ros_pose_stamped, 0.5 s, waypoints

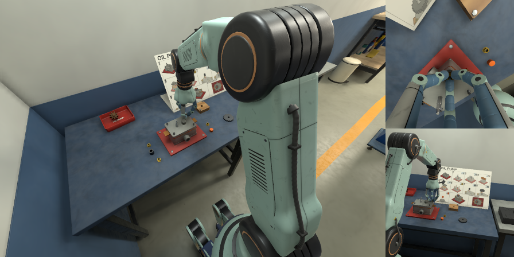R 475 -72 93, 0 1 -100, -96 -27 0, 7, tips 0 -11 146, 10 6 145, -10 6 146. Camera 47 167 554, 55 -36 -76, -55 -84 0
pose: {position: {x: 0.4749, y: -0.0724, z: 0.0928}, orientation: {x: -0.796, y: 0.605, z: 0.002, w: 0.004}}
gripper: {position: 0.0070}
thumb: {thumb_x: 0.0000, thumb_y: -0.0111, thumb_z: 0.1455}
index: {index_x: 0.0099, index_y: 0.0060, index_z: 0.1452}
middle: {middle_x: -0.0101, middle_y: 0.0059, middle_z: 0.1457}

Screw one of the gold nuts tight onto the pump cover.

pose: {position: {x: 0.4745, y: -0.0719, z: 0.1050}, orientation: {x: -0.908, y: 0.419, z: -0.002, w: 0.005}}
gripper: {position: 0.0123}
thumb: {thumb_x: 0.0000, thumb_y: -0.0152, thumb_z: 0.1450}
index: {index_x: 0.0126, index_y: 0.0080, index_z: 0.1451}
middle: {middle_x: -0.0132, middle_y: 0.0072, middle_z: 0.1454}
